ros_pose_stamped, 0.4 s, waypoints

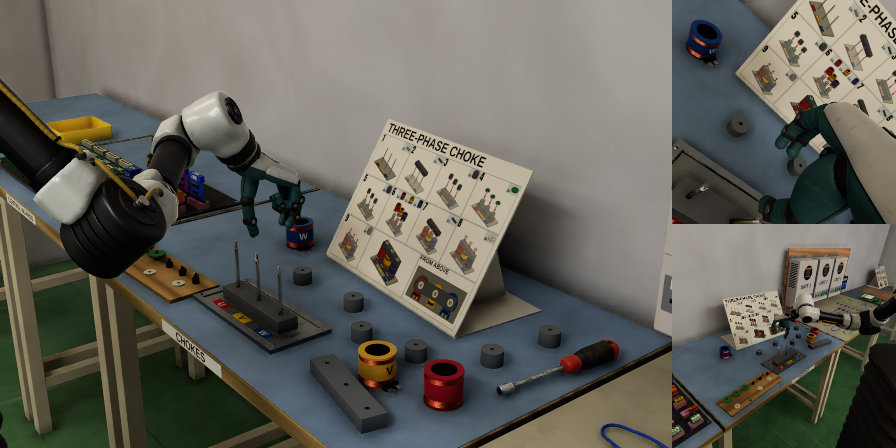R 427 -473 149, 0 0 -100, 80 -60 0, 49, tips 15 15 124, 23 79 125, 6 79 125, -10 40 66, -22 39 60. Base. Camera -879 -887 663, 91 21 -35, 22 -98 -1
pose: {position: {x: 0.4266, y: -0.4733, z: 0.1489}, orientation: {x: 0.894, y: 0.449, z: -0.001, w: 0.001}}
gripper: {position: 0.0487}
thumb: {thumb_x: 0.0150, thumb_y: 0.0151, thumb_z: 0.1243}
index: {index_x: 0.0233, index_y: 0.0785, index_z: 0.1253}
middle: {middle_x: 0.0063, middle_y: 0.0789, middle_z: 0.1254}
ring: {ring_x: -0.0096, ring_y: 0.0402, ring_z: 0.0661}
little: {little_x: -0.0216, little_y: 0.0388, little_z: 0.0597}
base: {forward: 0.0000, left: 0.0000, turn_left: 0.000}

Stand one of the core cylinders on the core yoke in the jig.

pose: {position: {x: 0.5329, y: -0.4976, z: 0.0560}, orientation: {x: 0.847, y: 0.532, z: -0.003, w: 0.001}}
gripper: {position: 0.0490}
thumb: {thumb_x: 0.0151, thumb_y: 0.0148, thumb_z: 0.1244}
index: {index_x: 0.0233, index_y: 0.0787, index_z: 0.1253}
ring: {ring_x: -0.0096, ring_y: 0.0402, ring_z: 0.0662}
little: {little_x: -0.0211, little_y: 0.0389, little_z: 0.0591}
base: {forward: -0.0001, left: -0.0002, turn_left: 0.000}
